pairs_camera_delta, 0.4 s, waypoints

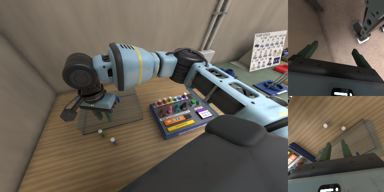R -155 86 385, -1 71 71, -99 -11 10, 32. L -193 880 423, -14 44 88, 96 28 1, 110. Base. Camera 1269, 0 -70 -71

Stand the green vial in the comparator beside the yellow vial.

R: position x=-36 y=+51 z=+24 rotation rx=+0.0 ry=-3.1 rz=-2.9 | L: position x=+0 y=+0 z=+0 | base forward=+0 left=+0 turn_left=+0.0
